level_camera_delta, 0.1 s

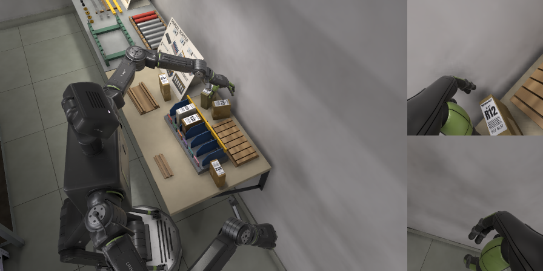R 208 1063 338, 2 100 1, 98 -2 21, 26, tips 15 26 125, 24 67 125, 6 67 125, -10 40 66, -22 39 59. L 110 1160 1113, 5 100 1, -98 5 -21, 96, tips 15 12 123, 24 -105 125, 7 -106 125, -10 -41 66, -22 -39 60. Base. Camera 1326, 1 81 59, 100 -1 0

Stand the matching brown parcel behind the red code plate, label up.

R500500500500500500499t500500500i500501500m500500500r500500500l500500500 L501505499t500501500i500499499m500500500l500500500 B500500500
